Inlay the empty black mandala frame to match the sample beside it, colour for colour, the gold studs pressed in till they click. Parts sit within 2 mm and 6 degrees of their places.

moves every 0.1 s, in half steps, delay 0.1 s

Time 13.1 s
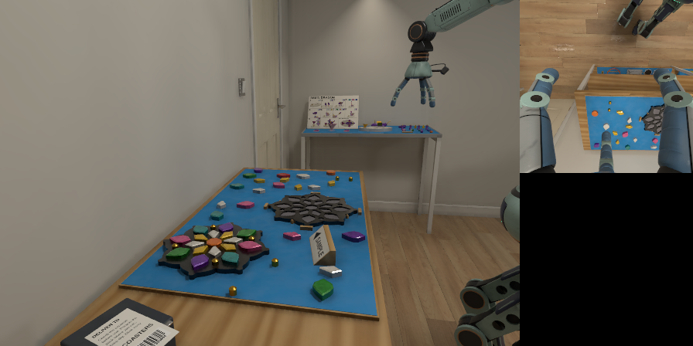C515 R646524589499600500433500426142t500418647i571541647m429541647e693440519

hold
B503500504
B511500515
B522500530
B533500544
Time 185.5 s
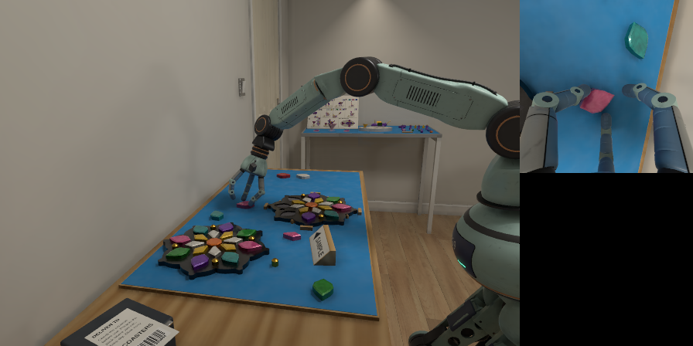C515 R481594527462591482422479559054t500465647i530517647m469517647e570499496

R499510499
R500506500
hold
hold
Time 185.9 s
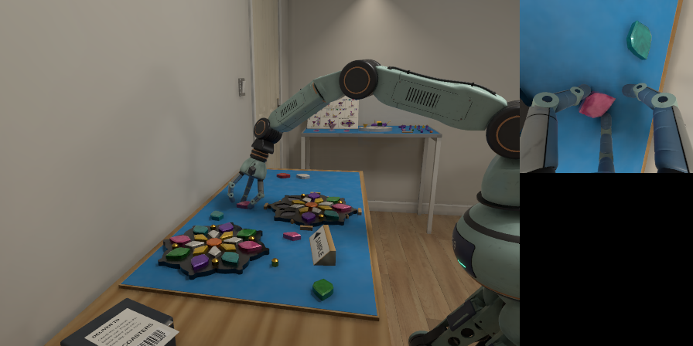C515 R481597527462591482422479559054t500465647i530518647m469517647e569501496

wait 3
Rt500505500i496497500m505497500
hold
Rt500505500i496498500m505497500
Ri496498500m501500499
Ri498499499m504498498
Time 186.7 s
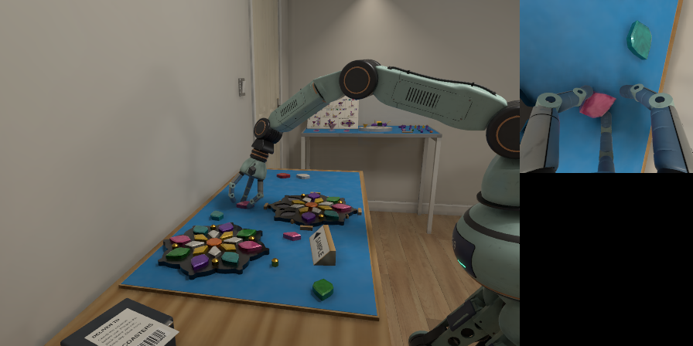C515 R481597527462591482422479559046t500469647i527515647m473515647e569501496

Rt500502499i498499499m504497498
R500496500t500503499i498499499m505496499
R500488500
R506476500500502500500m503497499
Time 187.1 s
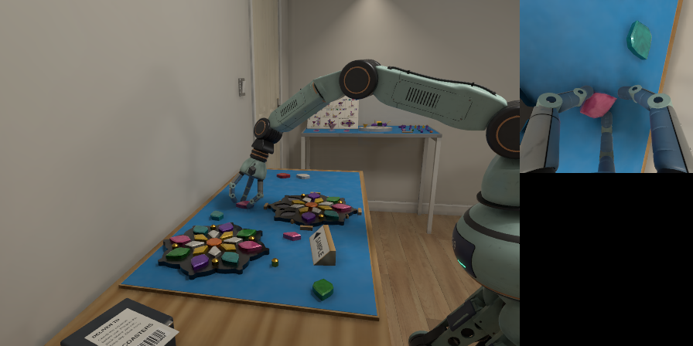C515 R481596527462591482422479559043t500469647i524514646m474516646e569501496

R513460499500504500500
R530456496500508500500
R555468490500516500500m502496499
R579486486500522500500
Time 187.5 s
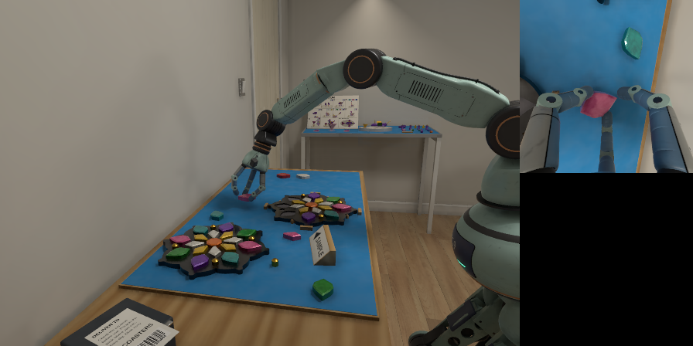C515 R484589527461591483424479562042t500469647i523513646m475516646e572492494

R596494480500526500500
R598500481500528497500
R582504486500524497500
R557514488499516499500
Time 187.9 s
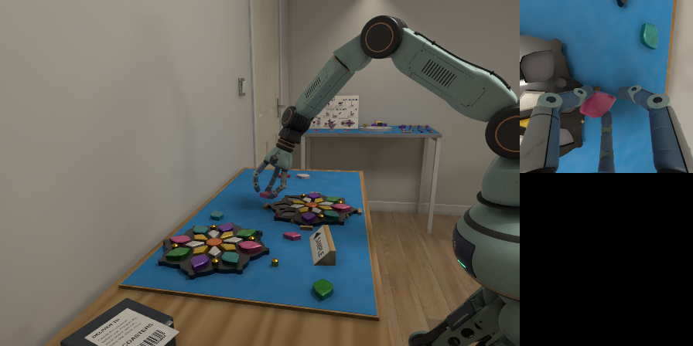C515 R503587523458590491438478575042t500469647i523513646m475515647e582474490

R531522494499508499500
R514524497500504497500
R504518499
R501510499
